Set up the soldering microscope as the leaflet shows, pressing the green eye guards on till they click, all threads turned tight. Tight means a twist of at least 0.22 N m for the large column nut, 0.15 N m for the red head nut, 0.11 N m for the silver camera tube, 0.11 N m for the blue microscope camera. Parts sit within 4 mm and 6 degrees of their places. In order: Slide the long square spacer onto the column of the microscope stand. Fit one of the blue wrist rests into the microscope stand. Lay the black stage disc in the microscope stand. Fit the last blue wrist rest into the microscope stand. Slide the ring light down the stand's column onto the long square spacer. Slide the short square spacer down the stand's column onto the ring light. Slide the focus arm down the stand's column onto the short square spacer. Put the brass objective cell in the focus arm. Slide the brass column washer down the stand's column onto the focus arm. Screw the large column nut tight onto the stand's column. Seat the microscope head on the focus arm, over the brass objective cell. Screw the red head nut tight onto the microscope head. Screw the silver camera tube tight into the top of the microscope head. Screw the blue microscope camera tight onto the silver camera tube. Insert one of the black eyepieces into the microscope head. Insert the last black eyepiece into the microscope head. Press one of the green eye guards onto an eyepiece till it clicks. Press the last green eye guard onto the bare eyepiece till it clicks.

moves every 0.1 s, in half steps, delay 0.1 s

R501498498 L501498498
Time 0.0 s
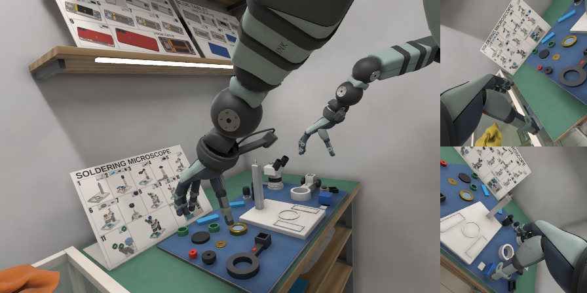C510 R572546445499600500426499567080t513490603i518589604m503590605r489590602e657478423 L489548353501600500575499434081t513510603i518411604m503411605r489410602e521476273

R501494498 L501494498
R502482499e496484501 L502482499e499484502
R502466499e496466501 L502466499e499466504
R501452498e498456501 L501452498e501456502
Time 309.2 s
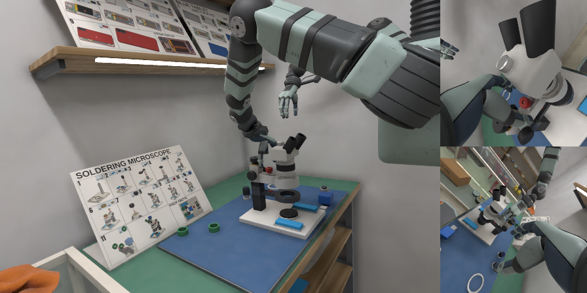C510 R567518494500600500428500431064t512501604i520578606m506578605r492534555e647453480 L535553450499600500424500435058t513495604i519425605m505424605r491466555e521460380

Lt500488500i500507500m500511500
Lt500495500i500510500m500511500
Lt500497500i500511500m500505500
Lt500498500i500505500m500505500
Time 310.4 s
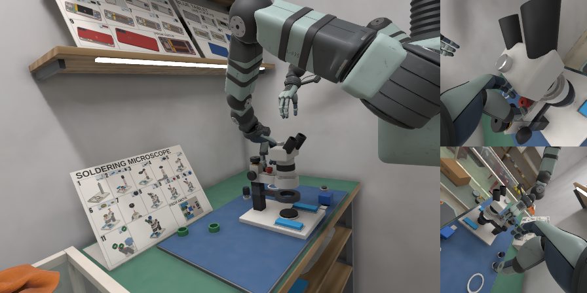C510 R567518494500600500428500431064t512501604i520578606m506578605r492534555e647453480 L535555450499600500432499427029t513481604i519440605m505440605r491466556e521460380

L499516496502466499500
L501510496502480499500
L501502498
L499500498501498502500
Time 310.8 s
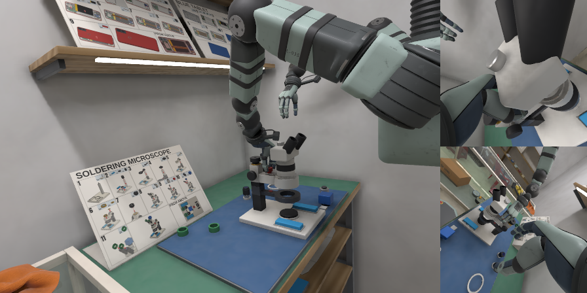C510 R567518494500600500428500431064t512501604i520578606m506578605r492534555e647453480 L535557450500600500445500417030t513482604i519440605m505439605r491466556e521460379

L499498498
L501498498500500500500
Lt500499500i500501500m500502500
Lt500496500i500504500m500505500
hold
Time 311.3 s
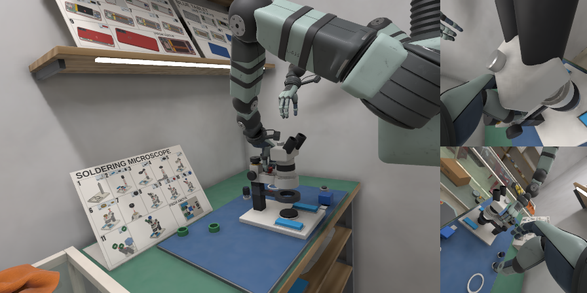C510 R567518494500600500428500431064t512501604i520578606m506578605r492534555e646453480 L535557450499600500445500417027t513481604i519441605m505441605r491466556e521459379

Lt500496500i500504500m500505500
Lt500497500i500504500m500505500
Lt500497500i500504500m500505500
Lt500502500i500504500m500499500
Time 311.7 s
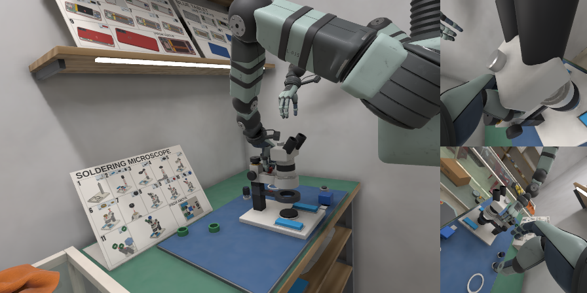C510 R567518494500600500428500431064t512501604i520578606m506578605r492534555e646453480 L535557450499600500445500417019t513478604i520446605m505446606r491466556e521459379

Li500504500m500499500
Lt500493498i500502499m500505498r500500499
Lt502481495i499508497m500511496r500500497
hold
Lt502480494i499509497m499510496
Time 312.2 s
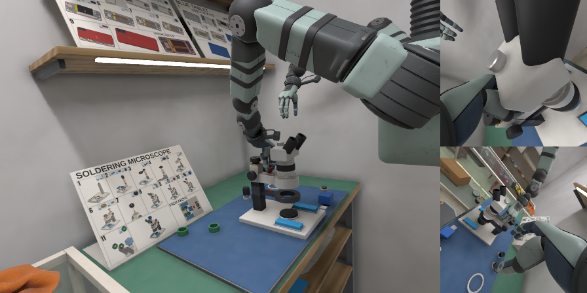C510 R567518494500600500428500431064t512501604i520578606m506578605r492534555e647453480 L535557450499600500445500417016t513476604i520448605m506447605r491466554e521459379

L499498496500502500500t501480493i498510497m499511495r500500498
L499498496500508500500r500500498
L499498498500512500500r500500498
L499498498500516500500i499510496r500500498
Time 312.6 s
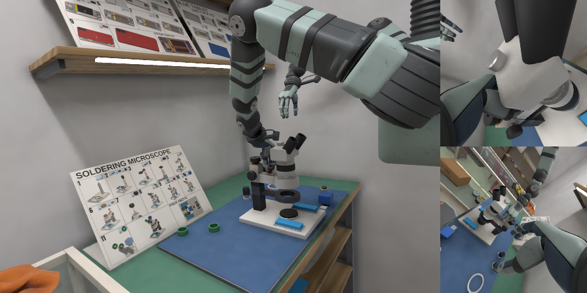C510 R567518494500600500428500431064t512501604i520578606m506578605r492534555e647453480 L535557450499600500442500419015t514475604i519448605m505447605r491466552e521460380

L499500496500516500500
L501500496500516500500r500499498
L501498496500516500500t499477491i498512496m499512495r500499498
L501498496500516500500t499475489i498513495m499514494r500499498
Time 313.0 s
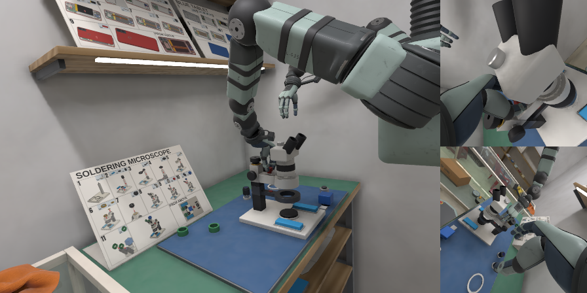C510 R567518494500600500428500431064t512501604i520578606m506578605r492534555e646453480 L535557450499600500433500426015t515475604i520447605m505447605r491466549e521461381

L501498496500516500500t499472487i498515494m499515493r500499498
L501498498500516500500
L501498498500516500500t498473488r500499499
L501498498500512500500
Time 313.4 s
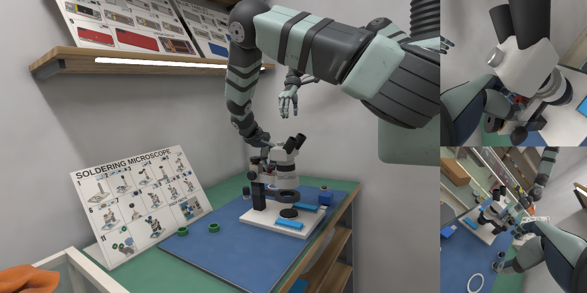C510 R567518494500600500428500431064t512501604i520578606m506578605r492534555e647453480 L535557450499600500425499434014t517474604i520447605m503449605r491464547e521462382

L501498496500508500500
L501498496500506500500t496472487
L501498496500506500500
L501498496500506500500t495473487
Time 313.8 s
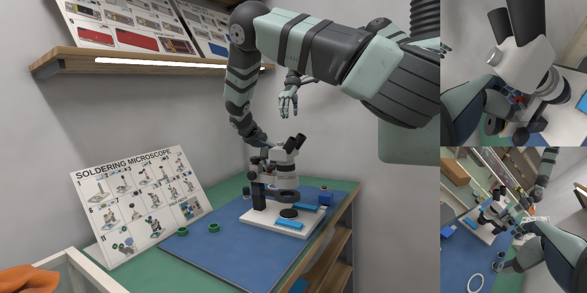C510 R567518494500600500428500431064t512501604i520578606m506578605r492534555e647453480 L535557450499600500421499439013t517474604i520448605m503449605r491464547e521463383

L499498498500506500500
L499498498500506500500
L499498498500506500500t494473488m502514493
L501498498500506500500
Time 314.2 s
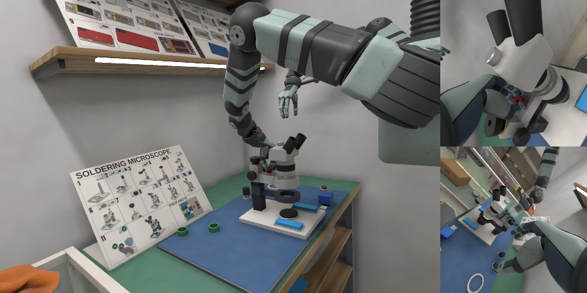C510 R567518494500600500428500431064t512501604i520578606m506578605r492534555e647453480 L535557450500600500419499442013t517474603i521448605m502449605r491464547e521463383

L501498498501506502500t493474487
L501498498500508500500
L501498498500508500500t492473487
L499498498500506500500
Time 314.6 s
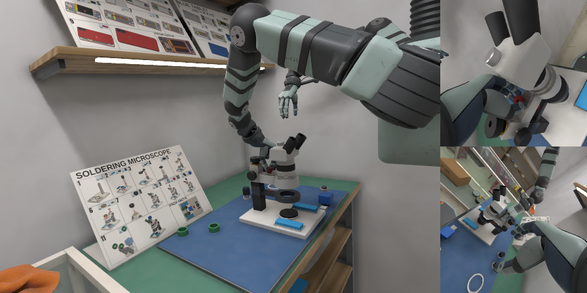C510 R567518494500600500428500431064t512501604i520578606m506578605r492534555e647453480 L535557450499600500416500446013t517474604i521448605m503448605r491464547e521464384

L501498498500506500500
L501498498500506500500
L501498498500506500500t491473487m501515492
L501498498500506500500
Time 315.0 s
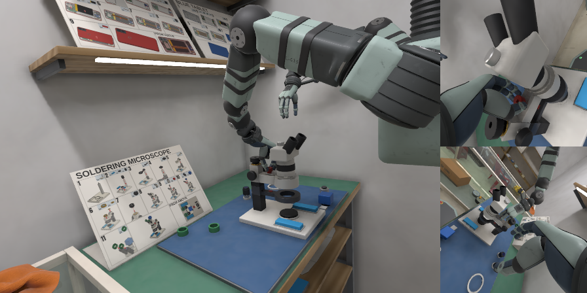C510 R567518494500600500428500431064t512501604i520578606m506578605r492534555e647453480 L535557450499600500414500449013t517474604i521448605m503448605r491464547e521464384

L501498498500506500500
L499498498500506500500
L499498498500506500500t490473487
L501498498500506500500
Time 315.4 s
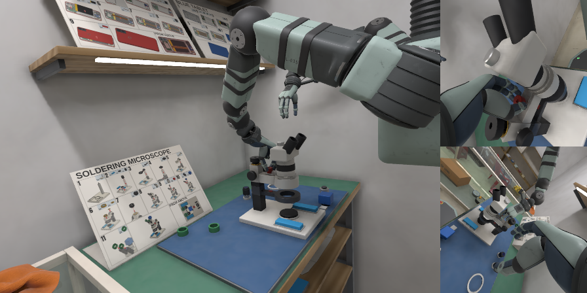C510 R567518494500600500428500431064t512501604i520578606m506578605r492534555e647453480 L535557450499600500412500452013t516474604i521448605m503448605r491464547e521465385

L501498498498506501500
hold
L500498500500504500500
Lt489473487
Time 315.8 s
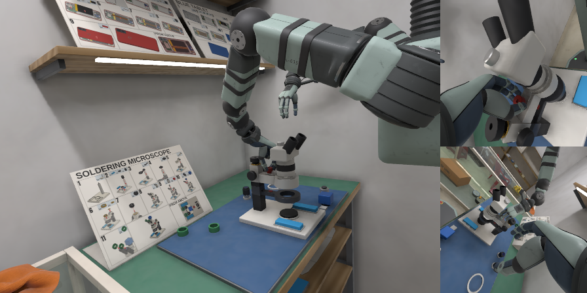C510 R567518494500600500428500431064t512501604i520578606m506578605r492534555e647453480 L535557450499600500411499454014t515474604i521448605m503448605r491464547e521465385

hold
hold
L500498500
hold
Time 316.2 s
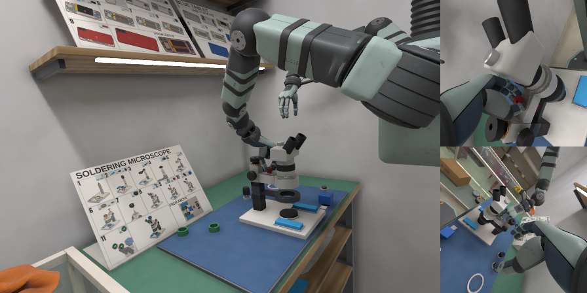C510 R567518494500600500428500431064t512501604i520578606m506578605r492534555e646453480 L535557449500600500411500455014t514475604i521449605m503448605r491464547e521465385

hold
hold
L501500498500500500500
hold
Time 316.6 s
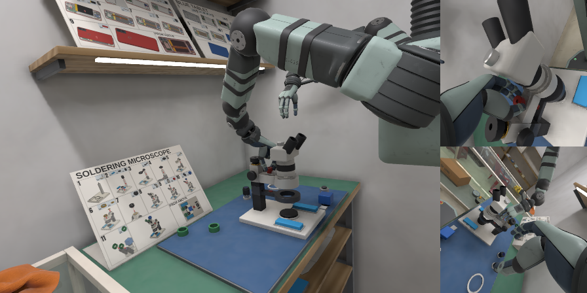C510 R567518494500600500428500431064t512501604i520578606m506578605r492534555e646453480 L535557450500600500411500454013t505474603i521449605m504448605r491464547e521465385

Lt498474489
Lt502475489
Lt502479492i497511496m501513493
Lt500492498i499504499m501505498
L501498496t499500500i501500500m499500500
Lt499500500i501500500m499499500
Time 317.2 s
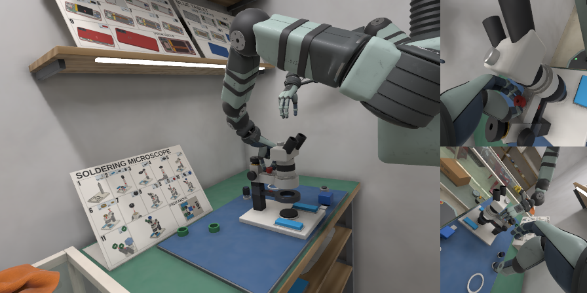C510 R567518494500600500428500431064t512501604i520578606m506578605r492534555e647453480 L535557450500600500411500454015t505475603i521448605m504448605r491464547e521465385

Lt499500499i500499500m499499500
Lt499500499m500499500
Lt499502500i499497500m500497500
Lt502506500i500494500m501493500r500501502
Lt505506501i499494500m501492500r500502505
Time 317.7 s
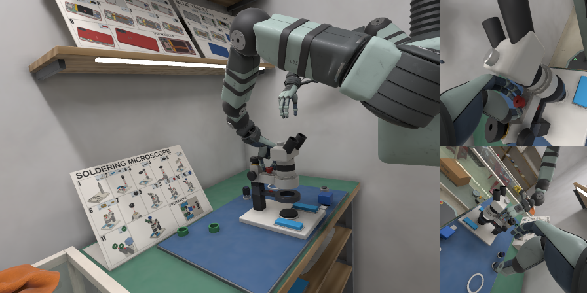C510 R567518494500600500428500431064t512501604i520578606m506578605r492534555e647453480 L535557449500600500411500455025t505480603i521443605m504442605r491464548e521465385

Lt507504501m501496500r500502506
Li499498500m501499500r500501505
Lt504500501r500500504
hold
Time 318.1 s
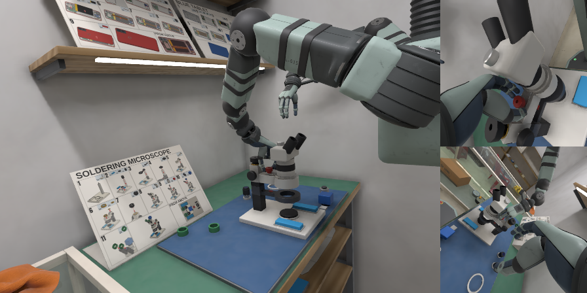C510 R567518494500600500428500431064t512501604i520578606m506578605r492534555e647453480 L535557449500600500411500455030t511482604i520440605m505439605r491466554e521465385

hold
R510498491500494500500t500505501i500498500m500497500 L499484498501502502500
R521502486500486500500t500507501i500494500m500495500 L497466497
R530532480500478500500t500506500i500496500m500495500 L484446488500496500500
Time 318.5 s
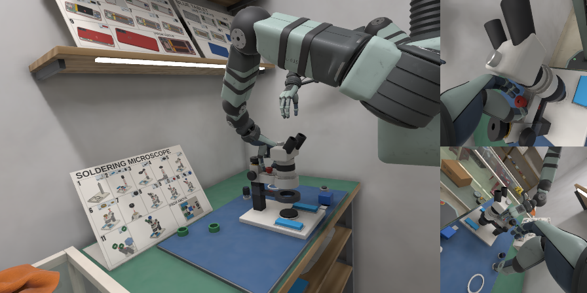C510 R570519493500600500433500426056t512505605i520574606m506574605r492534555e647453479 L535552449499600500411499455030t512482605i520440605m505439605r491466555e522463384

R535568476500470500500i500496500m500495500 L469434477500488500500
R535588476500466500500t500503500i500496500m500495500 L459432461500484500500
R533592477502466499500i500496500 L453432448499482498500
R534592479502466499500t500505500i500498500 L457432439499480498500
